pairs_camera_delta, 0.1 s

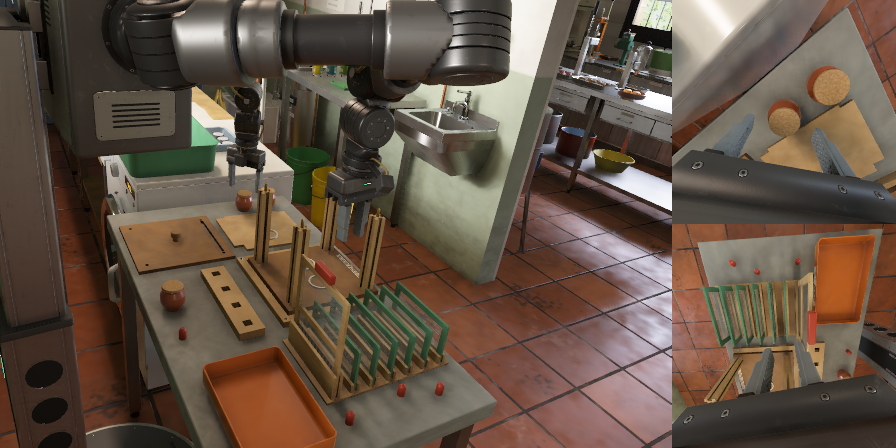R 27 14 998, -12 89 45, -76 21 -61, 30. L -286 -121 1683, -12 89 45, 93 26 -27, 80. Base. Camera 762, 12 -89 -45

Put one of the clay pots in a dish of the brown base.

R: position x=+0 y=+0 z=+0 | L: position x=-2 y=+19 z=+9 | base forward=+0 left=+0 turn_left=+0.0
